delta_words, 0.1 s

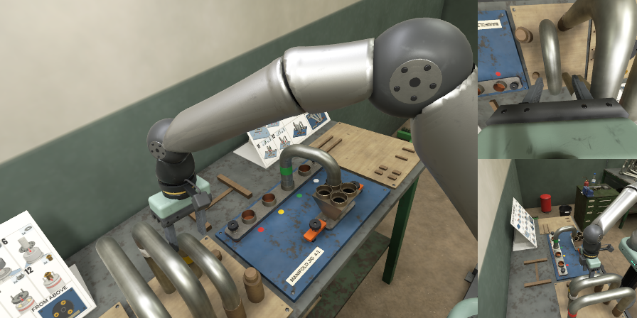R -185 468 398, -11 99 -11, -72 -16 -67, 58. Base. Camera 675, -10 58 81, 99 16 0

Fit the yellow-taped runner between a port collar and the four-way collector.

R right 2 down 6 away 2 B500500500
